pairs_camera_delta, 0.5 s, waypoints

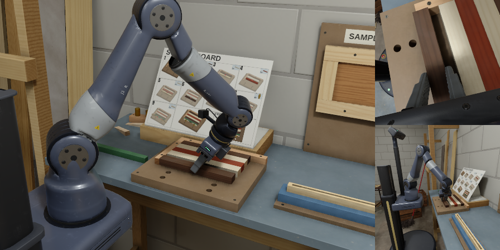R 31 121 1156, -47 70 54, 46 -33 83, 29. Base. Camera 601, 2 -93 -38

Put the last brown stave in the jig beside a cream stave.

position x=-4 y=+1 z=+3 rotation rx=+0.0 ry=+0.0 rz=+0.2 grip=+14 | base forward=+0 left=+0 turn_left=+0.0
